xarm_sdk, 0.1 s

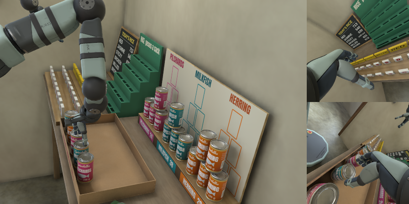R 290 -328 120, 1 -1 -100, 34 94 0, 63, tips 13 1 105, 18 77 105, 4 77 106, -10 77 102. L 538 176 307, 0 0 -100, -100 0 0, 81, tips 13 10 103, 18 -89 104, 3 -89 105, -11 -90 102. Base. Camera -260 -990 669, 75 52 -42, 61 -79 11
right.set_servo_cartesian([290.0, -328.1, 120.2, -179.8, 0.6, 160.0])
right.set_gripper_position(667)
right.move_thumb(12.7, 1.3, 104.7)
right.move_index(17.7, 76.9, 105.4)
right.move_middle(3.5, 77.5, 105.7)
right.move_ring(-10.3, 77.2, 102.4)
left.set_servo_cartesian([538.5, 176.4, 307.1, 179.9, 0.0, -90.0])
left.set_gripper_position(850)
left.move_thumb(12.6, 10.3, 103.3)
left.move_index(17.7, -89.0, 104.3)
left.move_middle(3.4, -89.5, 105.3)
left.move_ring(-10.6, -90.1, 102.1)
base.move(0.0, 0.0, 0.0)

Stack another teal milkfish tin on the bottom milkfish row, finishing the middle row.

right.set_servo_cartesian([289.3, -327.4, 118.4, -179.8, 0.6, 160.0])
right.set_gripper_position(669)
right.move_thumb(12.8, 1.1, 104.7)
right.move_index(17.6, 76.4, 105.4)
right.move_middle(3.6, 77.7, 105.7)
right.move_ring(-10.3, 77.4, 102.4)
left.set_servo_cartesian([538.2, 176.4, 307.2, 179.9, 0.0, -90.0])
base.move(0.1, 0.1, 0.0)
